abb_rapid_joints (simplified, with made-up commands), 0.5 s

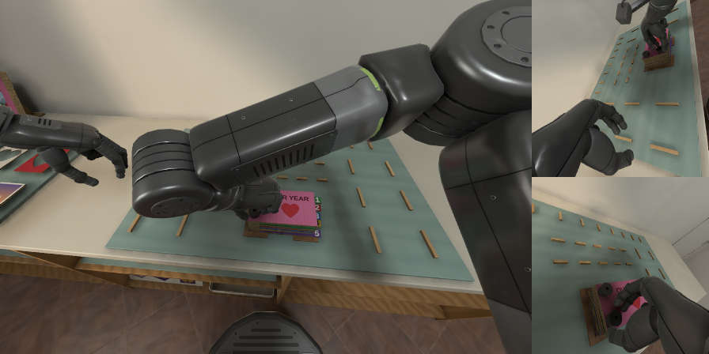R joints 128 -2 -97 108 97 -110 154, 389 26 89, 0 0 -100, 64 -77 0, 33, tips 15 23 125, 24 71 126, 6 70 125, -10 40 64, -22 40 56. L joints 125 83 -90 110 116 -76 -25, 434 335 146, 0 0 -100, -58 82 0, 32, tips 15 -23 125, 24 -70 125, 6 -70 125, -10 -41 66, -21 -39 60. Torso joints 148. Base. Head 0 36. Camera 190 3 419, 66 0 -75, 0 -100 0
T_ROB_R: MoveAbsJ [128.0,-1.5,-96.7,108.0,97.0,-109.8,154.4], v10, fine, tool0;
T_ROB_R: g_MoveTo 32.7;
T_ROB_R: Set_thumb [15.4,22.7,124.9];
T_ROB_R: Set_index [24.1,70.7,125.7];
T_ROB_R: Set_middle [6.2,70.1,125.2];
T_ROB_R: Set_ring [-9.9,40.3,63.7];
T_ROB_R: Set_little [-21.6,39.5,55.9];
T_ROB_L: MoveAbsJ [125.2,83.1,-90.1,110.1,116.4,-76.4,-25.0], v10, fine, tool0;
T_ROB_L: g_MoveTo 31.8;
T_ROB_L: Set_thumb [15.1,-23.4,124.7];
T_ROB_L: Set_index [24.1,-70.2,125.2];
T_ROB_L: Set_middle [6.4,-70.2,125.2];
T_ROB_L: Set_ring [-9.8,-40.6,66.2];
T_ROB_L: Set_little [-21.0,-39.4,59.6];
Set_torso [147.5];
Set_base [0.0,0.0,0.0];
Set_head [0.1,36.0];

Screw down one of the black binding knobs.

T_ROB_R: MoveAbsJ [137.6,5.9,-99.4,116.2,98.7,-101.8,144.3], v100, fine, tool0;
T_ROB_R: g_MoveTo 32.6;
T_ROB_R: Set_thumb [15.5,22.8,124.9];
T_ROB_R: Set_middle [6.2,70.0,125.2];
T_ROB_R: Set_ring [-9.9,40.0,65.5];
T_ROB_R: Set_little [-20.8,39.4,59.1];
T_ROB_L: MoveAbsJ [125.1,83.1,-90.2,110.2,116.3,-76.3,-25.0], v10, fine, tool0;
T_ROB_L: Set_thumb [15.0,-23.5,124.7];
T_ROB_L: Set_index [24.1,-70.3,125.2];
T_ROB_L: Set_middle [6.4,-70.1,125.2];
T_ROB_L: Set_little [-20.7,-39.4,59.7];
